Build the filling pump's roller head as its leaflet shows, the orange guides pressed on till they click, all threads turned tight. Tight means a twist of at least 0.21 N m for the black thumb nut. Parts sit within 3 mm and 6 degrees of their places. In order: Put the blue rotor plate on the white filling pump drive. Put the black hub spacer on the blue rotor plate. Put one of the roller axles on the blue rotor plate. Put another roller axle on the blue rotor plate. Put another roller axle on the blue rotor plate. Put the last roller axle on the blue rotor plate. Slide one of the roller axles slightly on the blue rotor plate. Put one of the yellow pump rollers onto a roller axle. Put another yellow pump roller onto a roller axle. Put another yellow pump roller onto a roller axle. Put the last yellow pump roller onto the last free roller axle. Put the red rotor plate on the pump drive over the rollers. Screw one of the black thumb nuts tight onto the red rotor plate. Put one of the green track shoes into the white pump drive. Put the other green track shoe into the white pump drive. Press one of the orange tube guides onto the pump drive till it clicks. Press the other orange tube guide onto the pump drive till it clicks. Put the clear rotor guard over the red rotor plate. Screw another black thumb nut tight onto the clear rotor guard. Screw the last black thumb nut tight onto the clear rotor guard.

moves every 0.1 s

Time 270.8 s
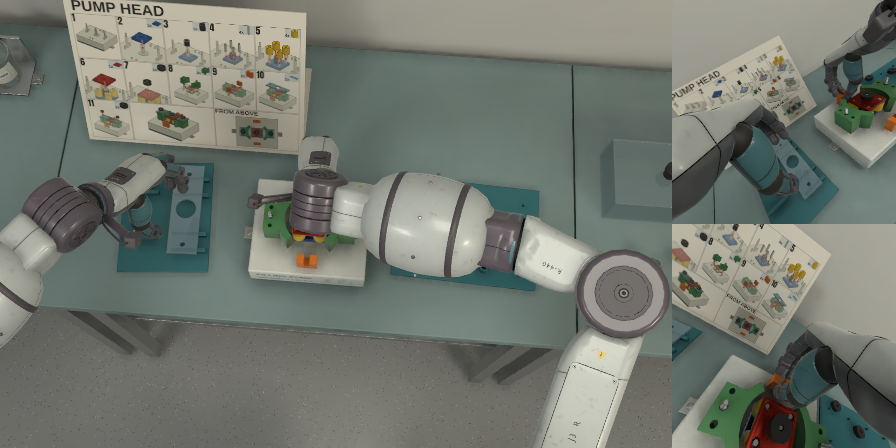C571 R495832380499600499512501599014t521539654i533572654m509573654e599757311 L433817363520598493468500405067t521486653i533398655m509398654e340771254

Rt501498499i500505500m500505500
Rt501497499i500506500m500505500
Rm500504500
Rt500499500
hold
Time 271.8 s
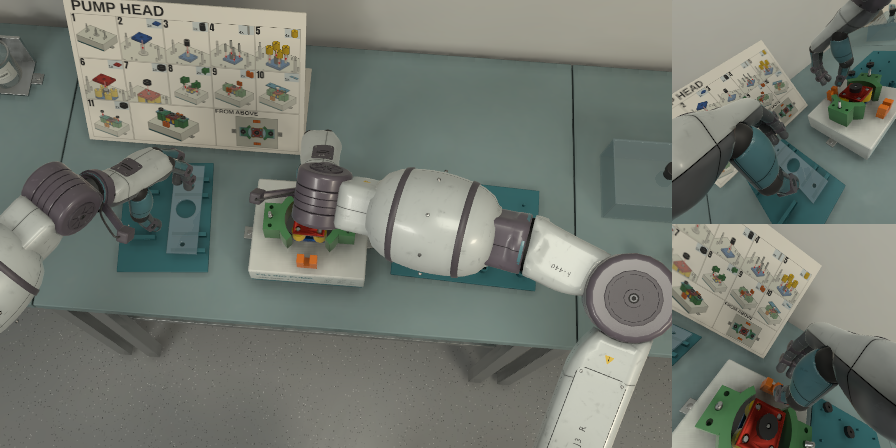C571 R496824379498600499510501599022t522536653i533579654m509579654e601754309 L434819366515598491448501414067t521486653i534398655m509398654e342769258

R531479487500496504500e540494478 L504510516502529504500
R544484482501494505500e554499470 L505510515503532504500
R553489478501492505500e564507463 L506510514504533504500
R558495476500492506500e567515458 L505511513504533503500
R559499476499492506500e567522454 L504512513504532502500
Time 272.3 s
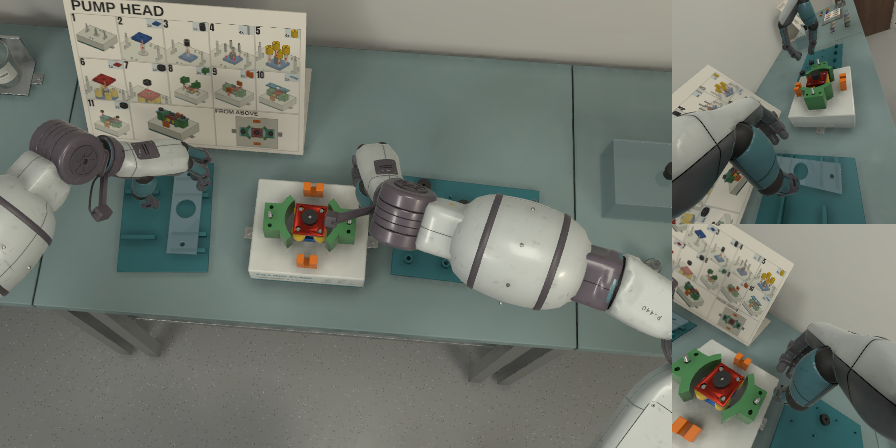C571 R520818369490599500499500600022t522536653i533579654m509579654e628755294 L435824374505600493411501455067t521486653i534398655m509398654e349768272

R558500476499491507500e562523450 L503512513504530502500
R557501476499491506500e559524446 L503512511504527502500
R556500476499492506500e552524445 L503511508503523501500
R553500477499493505500e545525447 L502511505502519501500
R545500481499495504500e534521455 L501511503502515500500
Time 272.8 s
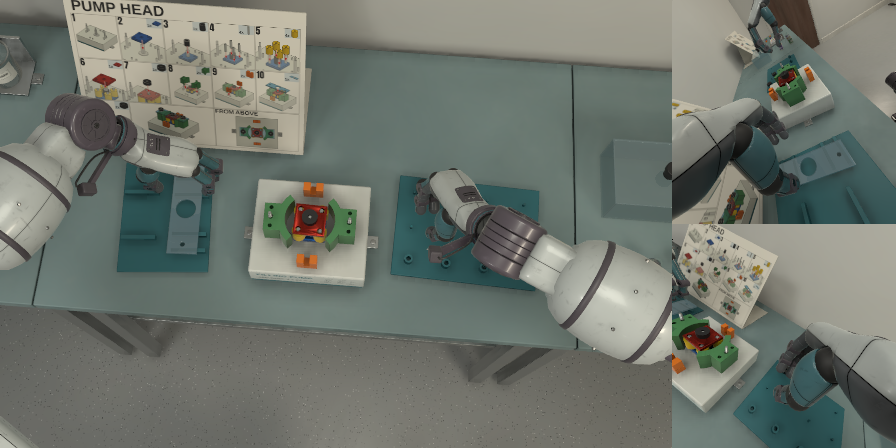C571 R547817357480598498485499599022t522536653i533579654m509579654e655767267 L437830378501600498400501495067t521486653i534398655m509398654e356770284

R533501487499496503500e522514467 L500509502502511500500
R518501493e512507481 L499507501501507500500
R507500497
hold
R500501500
hold
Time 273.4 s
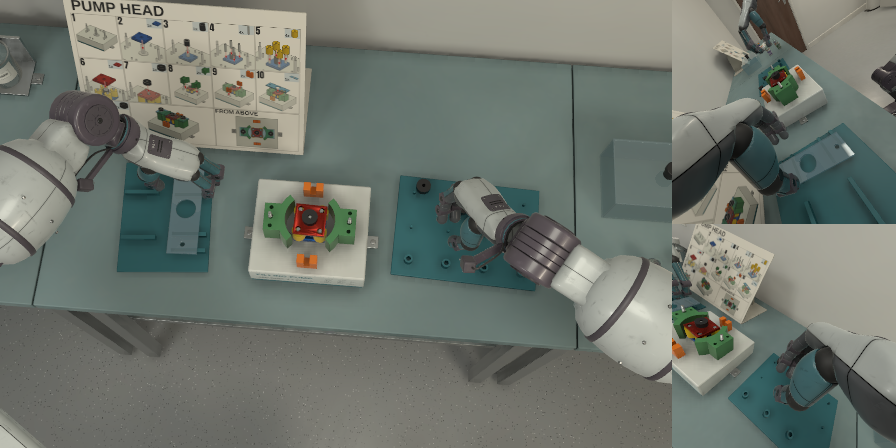C571 R554818354479598496483500599022t522536653i533579654m509579654e662771258 L436832379501600500400501504067t521486653i534398655m509398654e358771287

hold
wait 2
L499507496
L499515491
L498524488
L498527488499500500500
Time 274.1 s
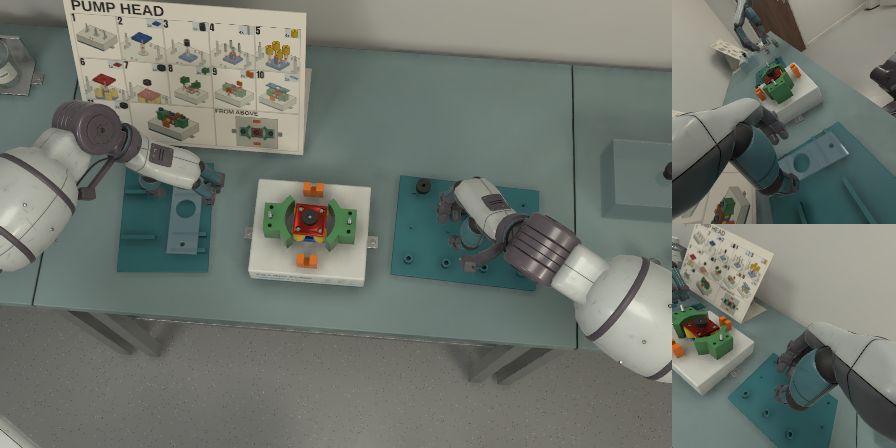C571 R554818354479598496483500599022t522536653i533579654m509579654e662771258 L436838376501600500400501504067t521486653i534398655m509398654e356773285

L498527491
L499522495
L500516498
L500511499
hold
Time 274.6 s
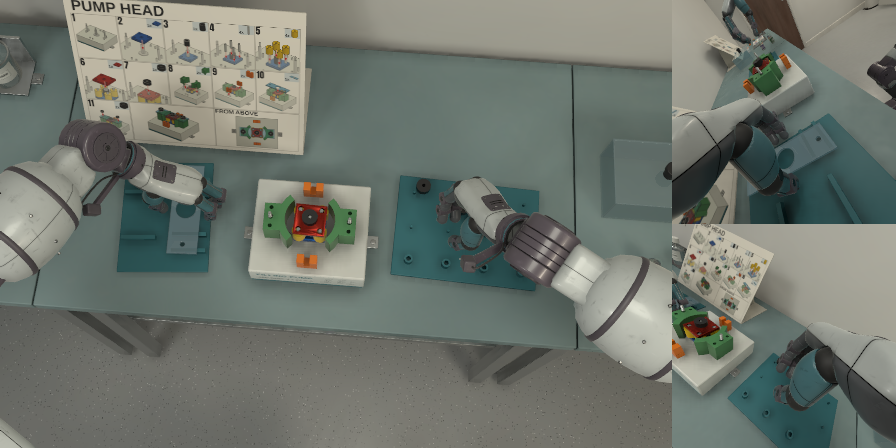C571 R554818354479598496483500599022t522536653i533579654m509579654e662771258 L436848373501600499400501504067t521486653i534398655m509398654e355776284

L500502500
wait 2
Lt500496500i500503500m500503500
Lt500495500i500505500m500505500
Lm500505500
Lt500496500i500505500m500505500
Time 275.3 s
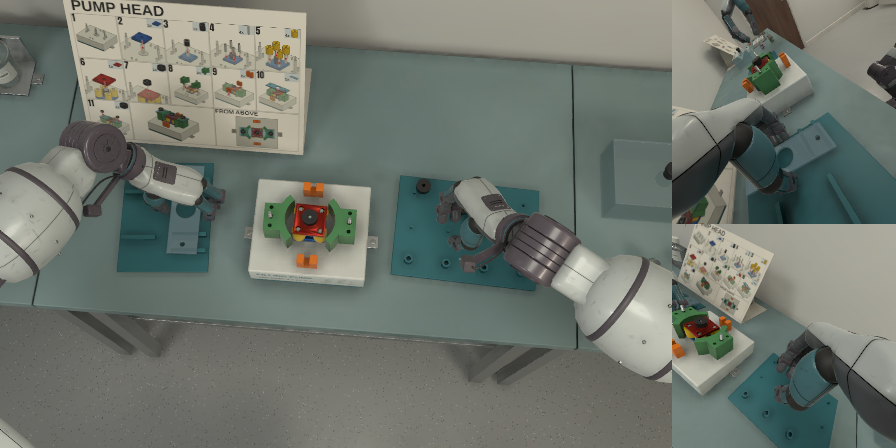C571 R554818354479598496483500599022t522536653i533579654m509579654e662771258 L436848373501600499400501504059t522482653i533402655m509402654e355776284

Lt500496500i500505500m500505500
Li500505500m500505500
Lt500501500i500506500m500505500
Lt500495499i500502499m500502499
Lt501485498i499505499m500505499
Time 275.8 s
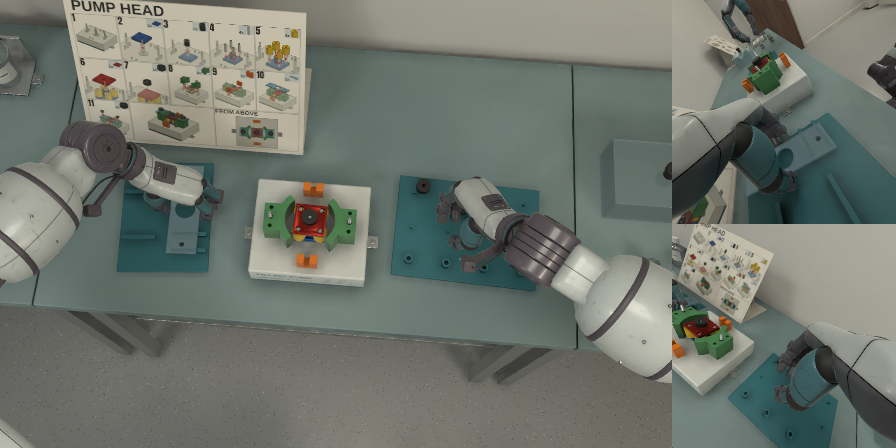C571 R554818354479598496483500599022t522536653i533579654m509579654e662771258 L436848373501600499400501504053t521482654i534408655m509408655e355776284

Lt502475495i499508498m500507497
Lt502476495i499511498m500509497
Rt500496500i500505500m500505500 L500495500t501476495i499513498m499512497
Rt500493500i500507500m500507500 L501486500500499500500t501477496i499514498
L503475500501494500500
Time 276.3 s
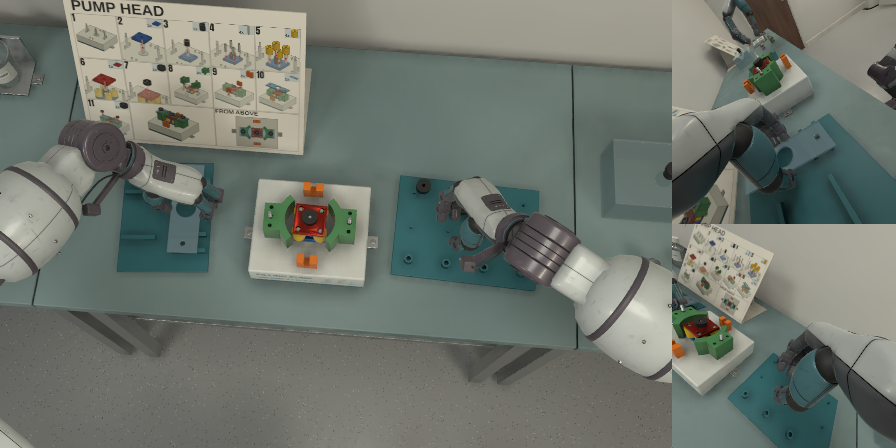C571 R554818354479598496483500599026t522535653i533581654m509581654e662771258 L436847373501600499400501504050t522477653i533407655m509407654e355775284

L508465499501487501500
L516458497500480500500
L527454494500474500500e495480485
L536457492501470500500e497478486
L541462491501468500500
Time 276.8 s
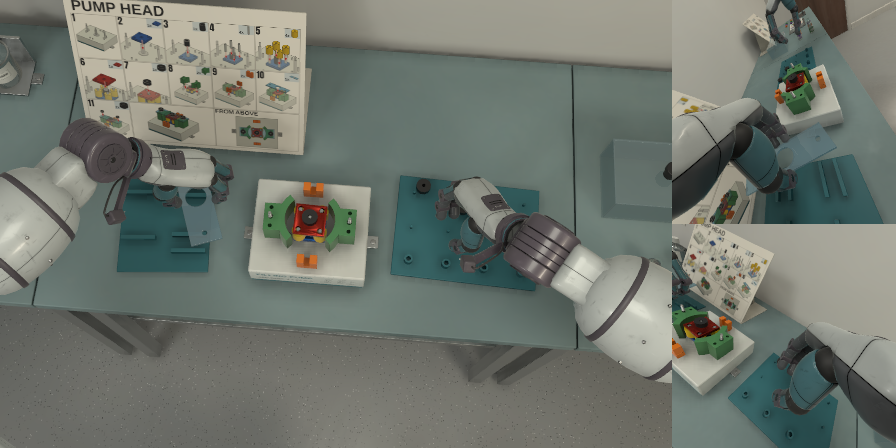C571 R554818354479598496483500599036t522530653i533586654m509586654e662771258 L444828372500600499404500473050t521478653i534408655m509408654e353766278

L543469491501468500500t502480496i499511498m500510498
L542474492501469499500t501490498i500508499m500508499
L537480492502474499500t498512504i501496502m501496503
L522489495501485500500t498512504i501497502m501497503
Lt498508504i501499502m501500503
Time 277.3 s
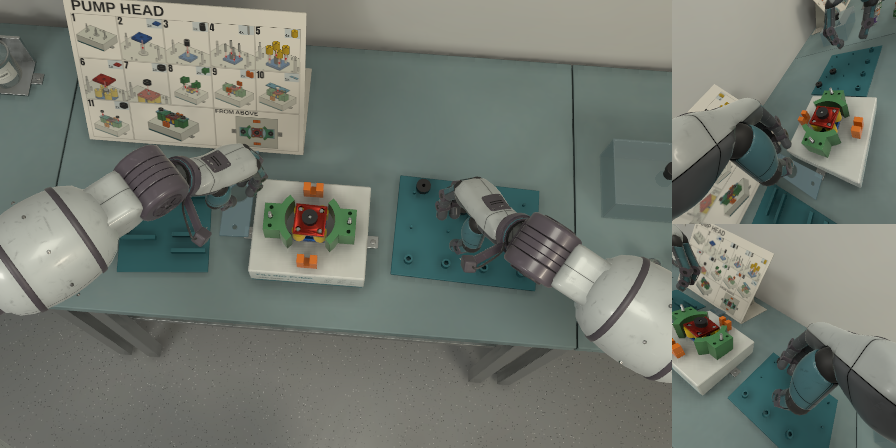C571 R555818354479598496483500599036t522530653i533586654m509586654e662771258 L464814367500600500430500429022t522461652i533420654m509418654e358750276

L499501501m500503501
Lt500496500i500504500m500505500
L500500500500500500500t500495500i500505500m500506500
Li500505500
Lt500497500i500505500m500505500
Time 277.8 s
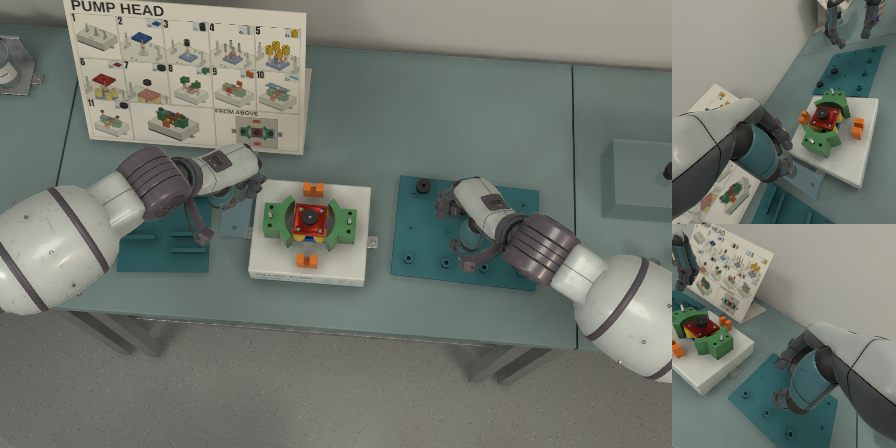C571 R554818354479598496483500599036t522530653i533586654m509586654e662771258 L464815367500600499430500428012t522458653i534426655m509426655e359749277

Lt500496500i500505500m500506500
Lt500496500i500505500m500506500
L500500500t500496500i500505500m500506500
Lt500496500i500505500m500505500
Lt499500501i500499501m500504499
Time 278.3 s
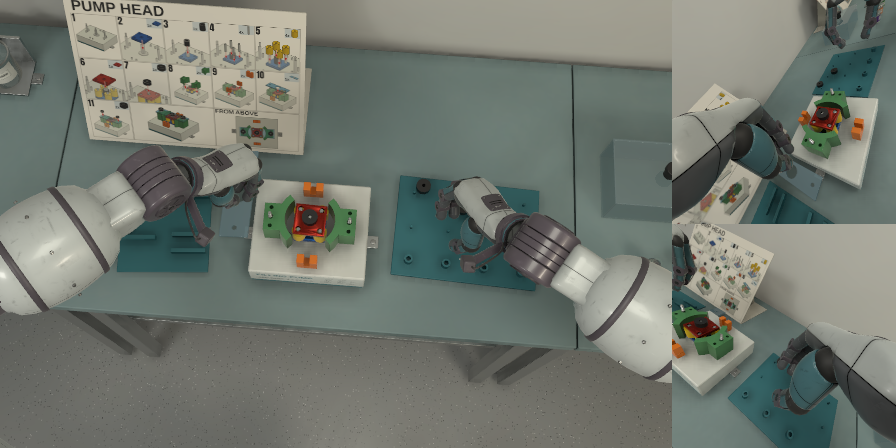C571 R554818354479598496483500599036t522530653i533586654m509586654e662771258 L464815367500600499430500428000t522453653i534433655m509434655e359749277

Lt499515503i500481504m498510489
Lt499535504i497462504m498517467
Lt501545501i490449499m499512450
Lt502539498i492462497m501503456
Lt501528495i494475494m501494471
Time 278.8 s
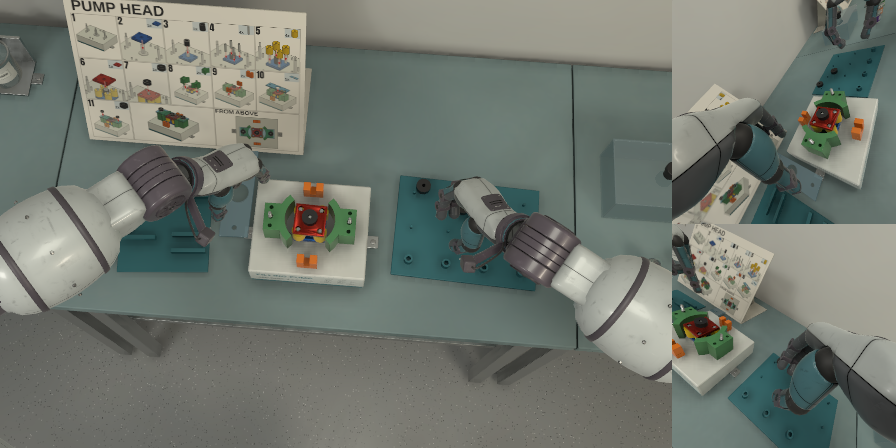C571 R554818354479598496483500599036t522530653i533586654m509586654e662771258 L464815367500600499430500428058t522495656i526383657m508451605e359749277

Lt500519496i495488496m501495488
Lt499511497
hold
Lt500501500i499501500
L497504501500497500500t500496501i500505501
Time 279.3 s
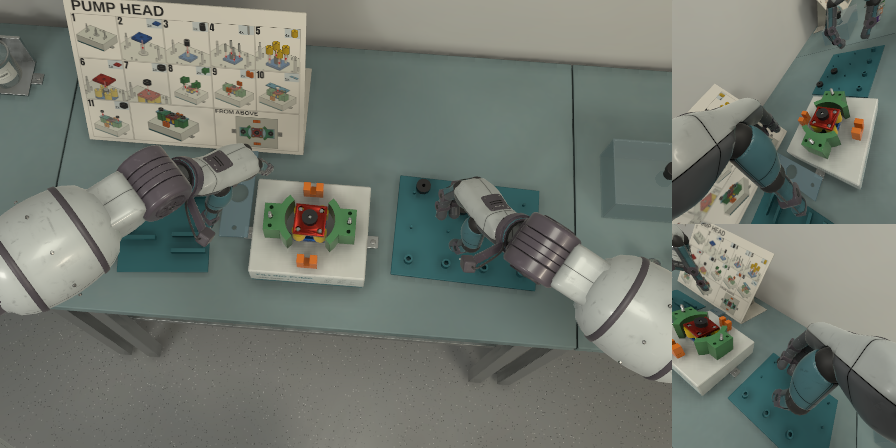C571 R554818354479598496483500599036t522530653i533586654m509586654e662771258 L464815367500600499430500428084t521514652i522373654m509446593e359749277

L492510502500492500500t500492501i500508501
L488518503500486500500t500489501i500508500
L486524503500480500500t500488501i500506499
L486530503500474500500
L488533502501471500500t500495499i500505499e504496503
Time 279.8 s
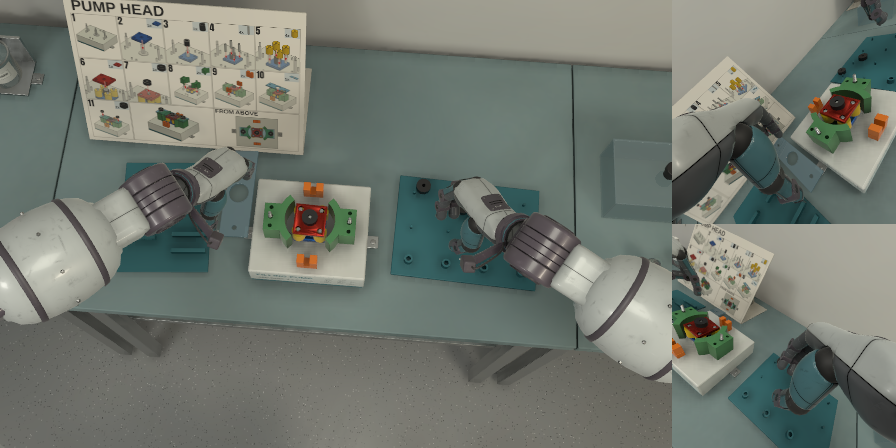C571 R554818354479598496483500599036t522530653i533586654m509586654e662771258 L459824369501600498453499412062t522499654i522388655m509446593e358748275

L492532502501472500500t500493499i500502499e506498508
L495529501501476500500t500497500i500503500e508501512
L498524501501482500500t500497500i500503500
L499519500501488501500i500502500
L500512500501493501500t500493500i500507500m500500498
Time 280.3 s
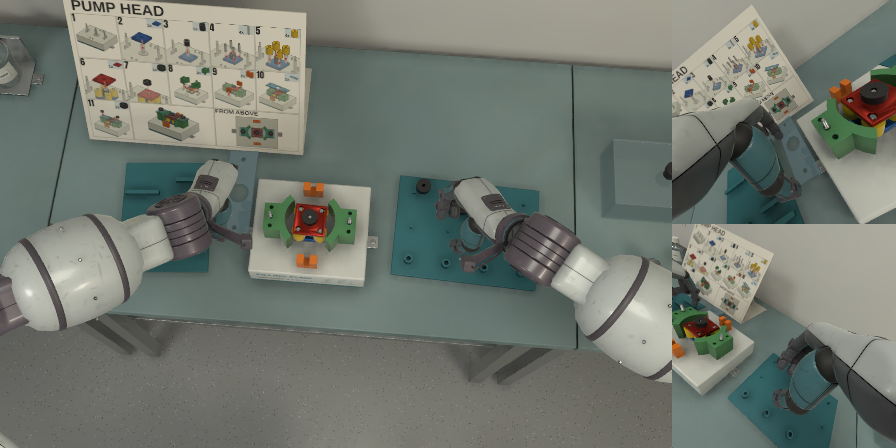C571 R554818354479598496483500599036t522530653i533586654m509586654e662771258 L456838369502600499488499401054t522494654i522392655m509446593e361748280

Lt499500500i499500500m500500499
Lt500499500i500501500
Li500497500m500500501
hold
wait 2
L502505500
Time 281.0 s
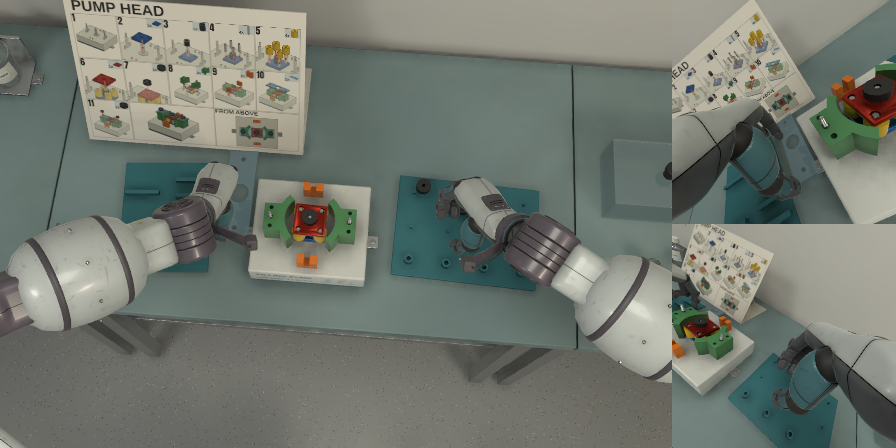C571 R554818354479598496483500599036t522530653i533586654m509586654e662771258 L456839369501600500491500400052t522492654i522393655m509446593e362748281

L504511499499500500500
L506517499
L506519500
L504520500
L502517500
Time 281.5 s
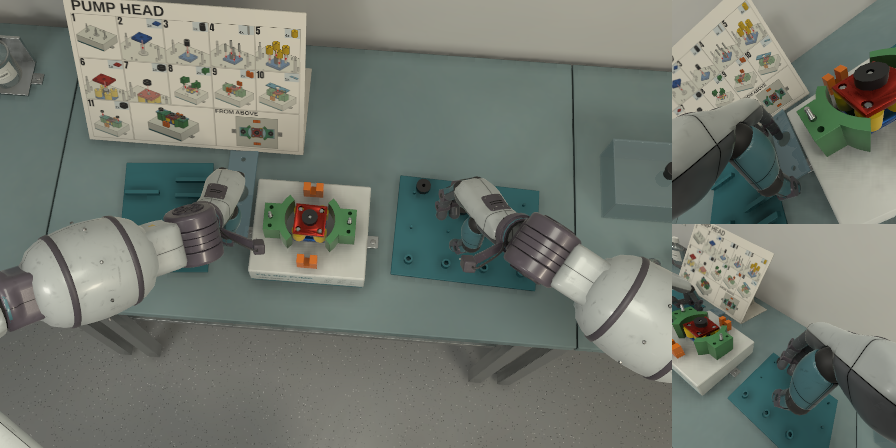C571 R554818354479598496483500599036t522530653i533586654m509586654e662771258 L459846369501600499491499400052t522492654i522393655m509446593e364750285

L500513500
L500509500
hold
L500502500
hold
hold
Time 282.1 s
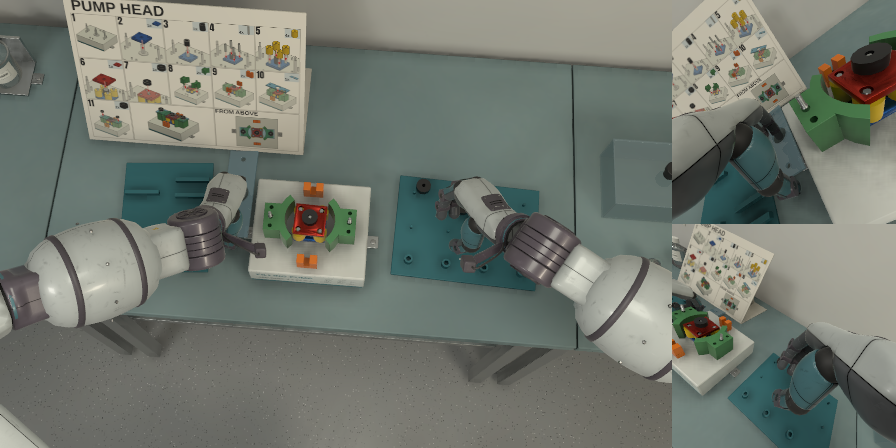C571 R554818354479598496483500599036t522530653i533586654m509586654e662771258 L459851369501600499491499400052t522492654i522393655m509446593e365752286

L500501500
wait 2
L500502500t500499500i500501500
Lt500496499i500504498
L500503500
L500503500499500500500t500496497i500506495
L500503500t500494493i500506492
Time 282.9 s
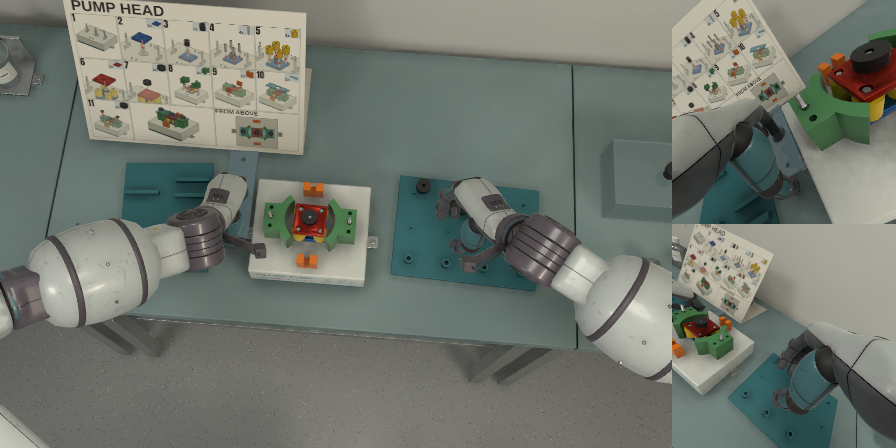C571 R554818354479598496483500599036t522530653i533586654m509586654e662771258 L459852369502600498491498400045t522488652i522399651m509446593e365752286

L500503500t500494493i501505492
Lt501497497i501502496
Lt500496506i500505503m500500499
Lt500491506i501511503m500501496
Lt500485503i501515501
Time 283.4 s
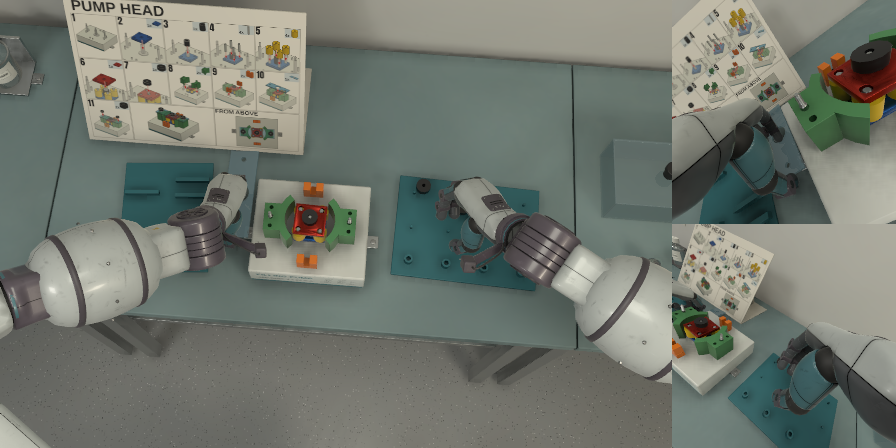C571 R554818354479598496483500599036t522530653i533586654m509586654e662771258 L459851369502600498491499400039t521484652i522402649m509446591e365752287

Lt500490501i501510500m500500496
Lt501494498i501506497m500500496
Lt501496497i501504497m500500496
Lt500496497m500500497
hold
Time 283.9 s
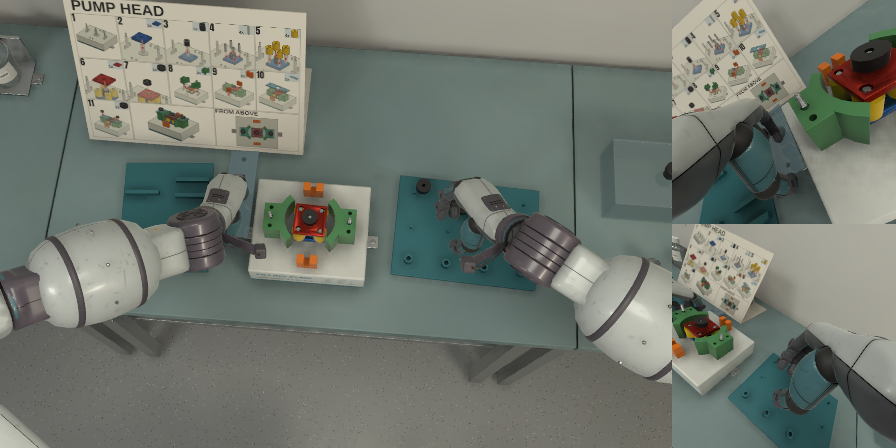C571 R554818354479598496483500599036t522530653i533586654m509586654e662771258 L459852369502600499491499400038t522484651i522405646m509446585e365752286

L500502500t501498500i500501500m500499500
L500500500t500499501i500500501m500500501
L500497500t498499502i500499502
L500495500t497500501i500499503
L500493500t500501501i500499503
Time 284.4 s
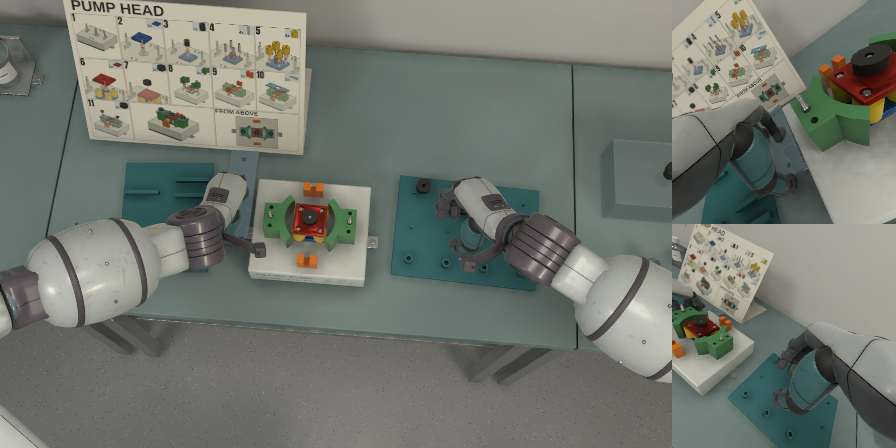C571 R554818354479598496483500599036t522530653i533586654m509586654e662771258 L459850369502600498491499400039t520484652i522403649m509446586e365751286

L500491500t502504501i500498506m500500502
L500490500t502507501i500494505m500500504
L500492500t501506501i499492504m500500505
L500496501i499493501m500500505
L500499501t499501500
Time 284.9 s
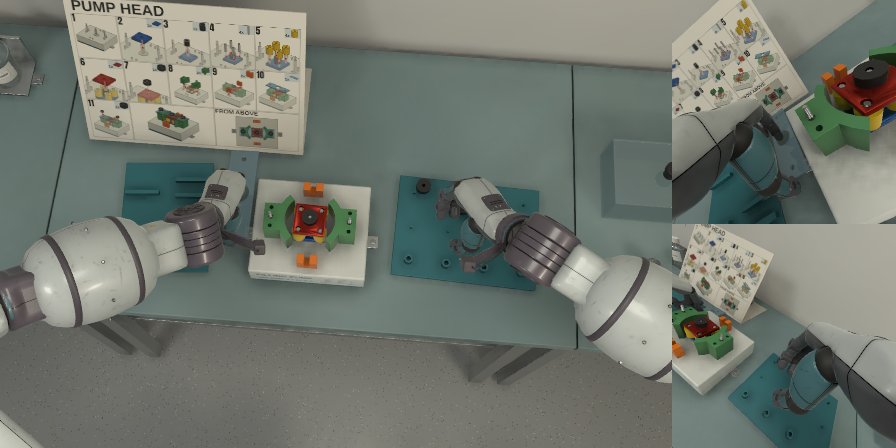C571 R554818354479598496483500599036t522530653i533586654m509586654e662771258 L459847369502600499491499400050t522491653i521394655m509446592e365750285

hold
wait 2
Lt500503501i500496501
Lt500510501i500489501
Lt500517500i500483500
Lt501519498i501483498
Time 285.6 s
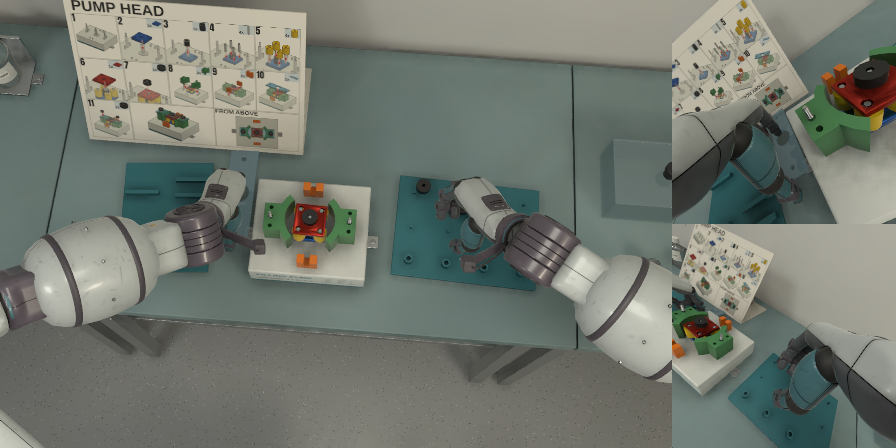C571 R554818354479598496483500599036t522530653i533586654m509586654e662771258 L459847369501600498491499400071t521504654i521378655m509446592e365750285

Li501489498
hold
hold
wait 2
Lt499495501i499507502
L500501500t499491501i499511502
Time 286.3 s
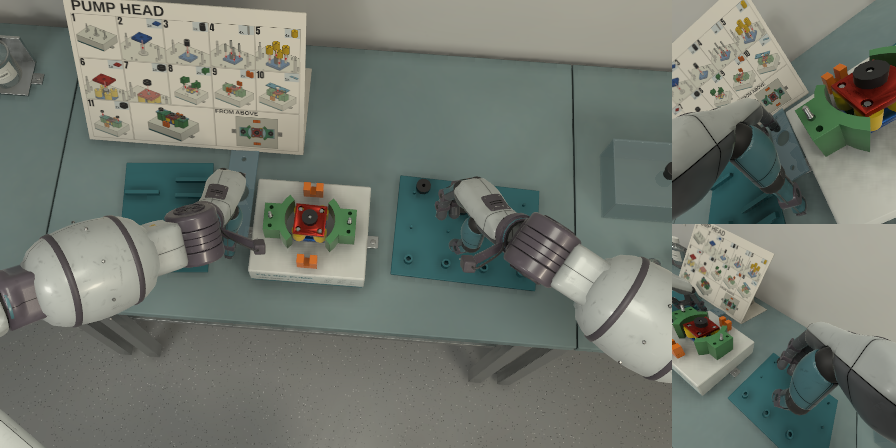C571 R554818354479598496483500599036t522530653i533586654m509586654e662771258 L459847369501600498491499400083t522512652i522372653m509446592e365750285

Lt500488501i500513501
Lt500489500i500512500
Lt500489500i500510500
Lt500494500i500504500
Lt500495500i500504500
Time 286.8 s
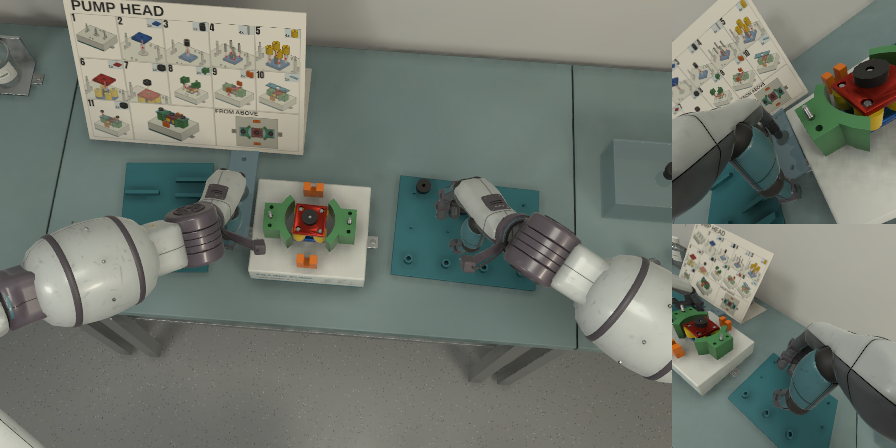C571 R554818354479598496483500599036t522530653i533586654m509586654e662771258 L459847369501600498491499400056t522495653i521391655m509446592e365750285

Lt500498500i500501500
Lt500492500i500507500m500500498
Lt500498500i500501500m500499501
Lt500496500i500504500m500499500
Lt500501500i500498500m500500501
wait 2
L500505500
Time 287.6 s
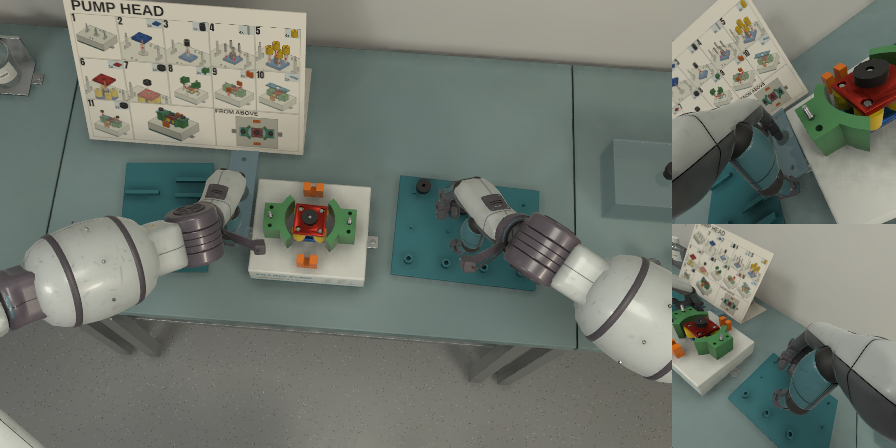C571 R554818354479598496483500599036t522530653i533586654m509586654e662771258 L459847369501600498491499400050t522490653i521393655m509446593e365750285

L500510500
L500512500
L500510501
hold
L500502500
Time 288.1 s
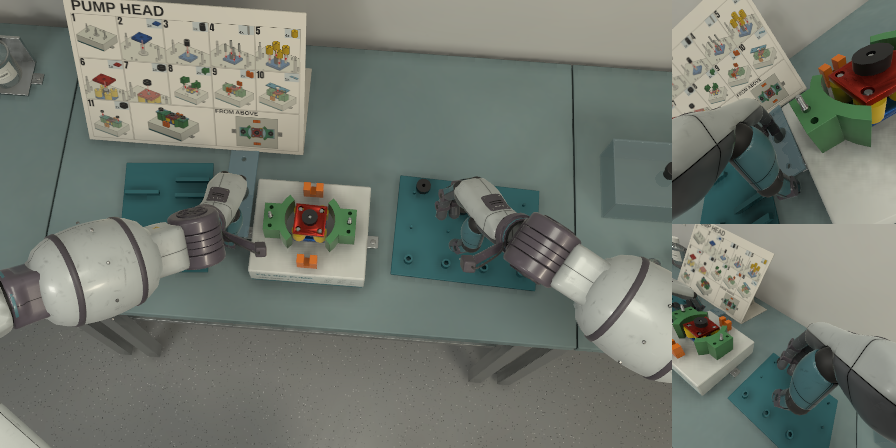C571 R554818354479598496483500599036t522530653i533586654m509586654e662771258 L459851370501600499491499400050t522491653i521394655m509446593e365751287

Li500499500
hold
Li500499500
Lt500496500i500503500
Lt500495500i500504500
hold
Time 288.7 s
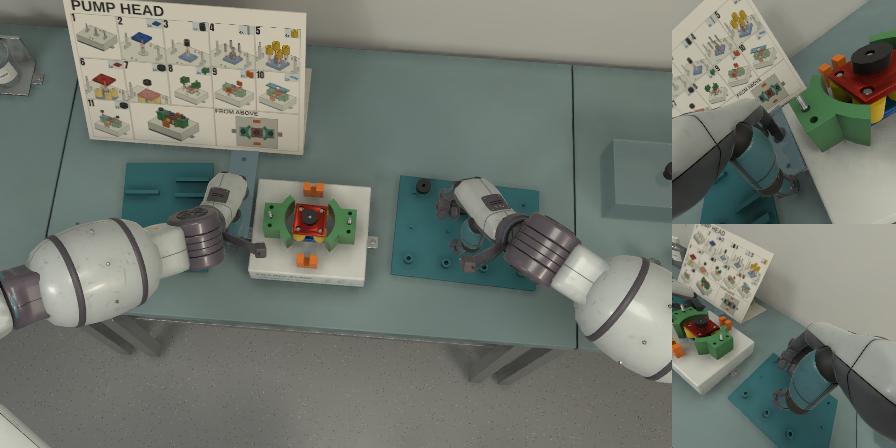C571 R554818354479598496483500599036t522530653i533586654m509586654e662771258 L459851369502600499491499400048t522488653i521394655m509446593e365751286

Lt500496500i500505500
Lt499496500
Li500505500
Lt500501500i500505500
hold
Lt500501500i501500500
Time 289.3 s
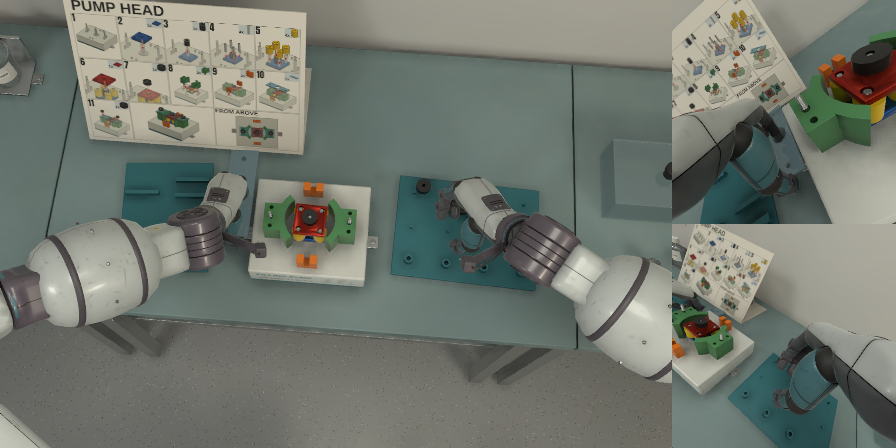C571 R554818354479598496483500599036t522530653i533586654m509586654e662771258 L459851370502600499491499400044t521486653i521398655m509446593e365751286

Lt500492500i501508500m500500499
Lt501483499i502515499m500500496
Lt502477497i503522498
Lm500500496
Lt502478497i503523497m500500496
L500501500t501479497m500500496
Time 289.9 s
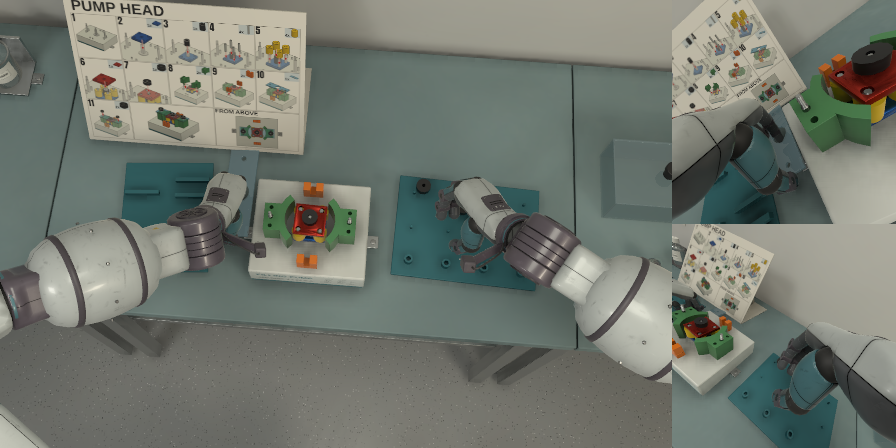C571 R554818354479598496483500599036t522530653i533586654m509586654e662771258 L459851369502600499491499400039t521482653i522400655m509446587e365751286

L500500500m500500496
L500498500m500500496
L500496500
L500494499t502481497i502520497m500500496
L499495498t502484497i502515497m500499497
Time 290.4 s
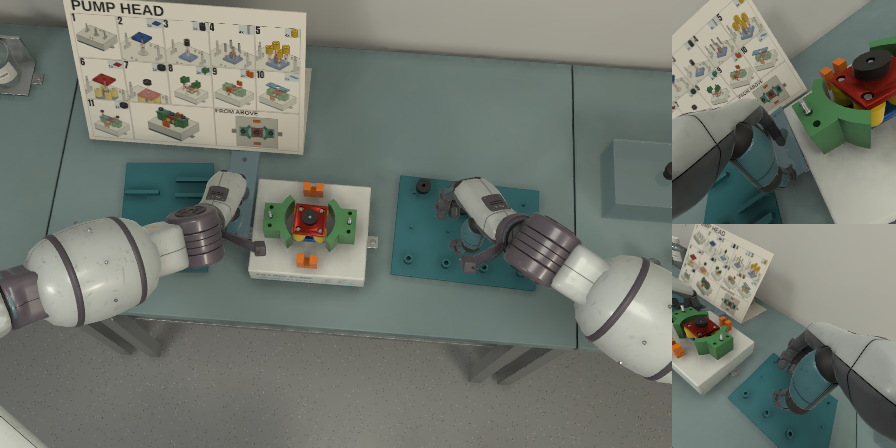C571 R554818354479598496483500599036t522530653i533586654m509586654e662771258 L459849369501600498491499400026t521474653i523409654m509446582e365750286

L499490497t501483497i501516497
L497487496t501482497i502517497
L491487492501499500500t500487497i501512498
L483490489500498500500t500490498i501509498
L482494489500498500500t498511504i498490504m500501514
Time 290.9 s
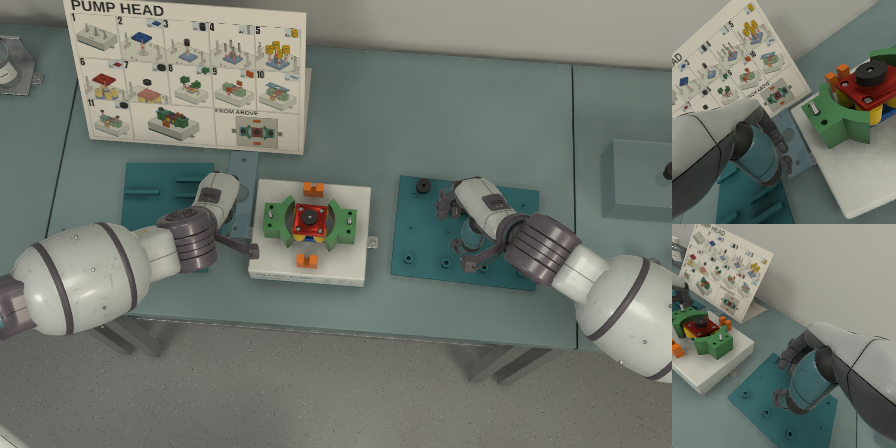C571 R554818354478598496483500599036t522530653i533586654m509586654e662771258 L455844366501600499492499400000t523453649i525430650m509445579e361750280

L489498495t499511505i498490505
Lt499507504i499493504
Lt500496501i500503501
Lt500493500i501506500
Lt500493500i501506500
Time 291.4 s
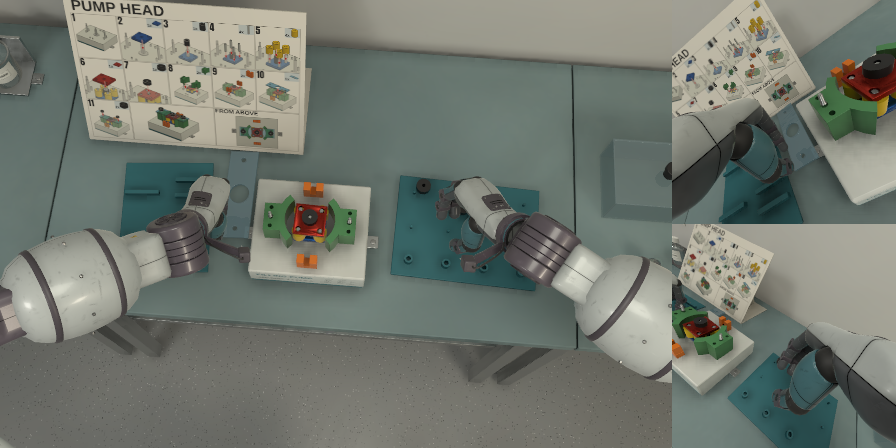C571 R554818354479598496483500599036t522530653i533586654m509586654e662771258 L453844365501600499493499400004t521459654i524423655m509446593e359750278

Lt500494500i501506500
Lt500495500i501506500
Lt500495500i501506500
Lt500495500i501506500
Lt499500501i499499501
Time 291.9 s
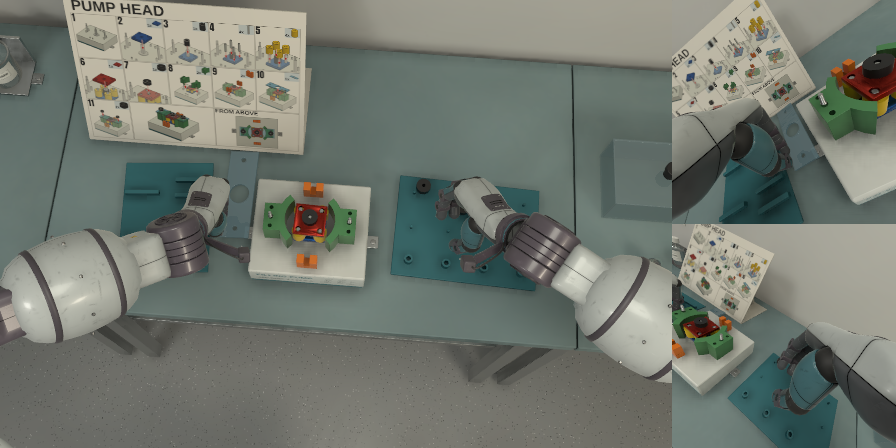C571 R554818354479598496483500599036t522530653i533586654m509586654e662771258 L453843365501600499493499400000t522452654i525431656m509446593e359750278

Lt499517503i497479503
Lt499541503i497461502
Lt501551499i498447497
Lt502540497i499461496
Lt501526495i500479496
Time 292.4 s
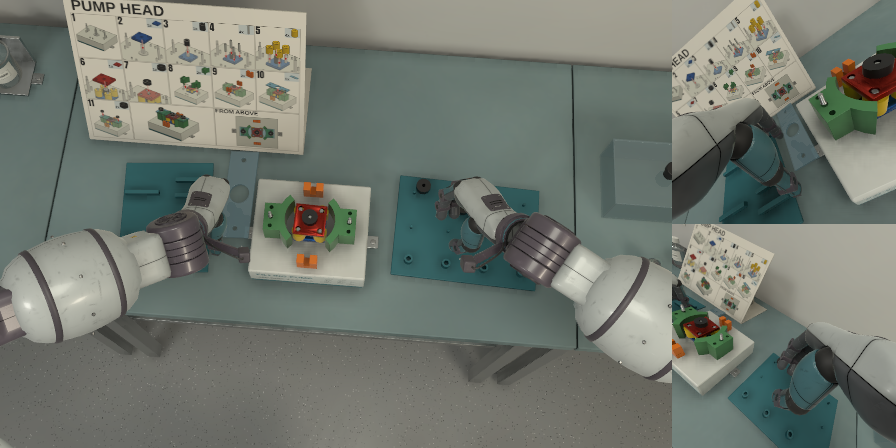C571 R554818354479598496483500599036t522530653i533586654m509586654e662771258 L453843365501600499493499400064t522499656i522383656m509446593e359750278

Lt500515496i500487496
hold
hold
L498498505500502500500t500497501i500504501
L497496509500505500500t500491502i500510502
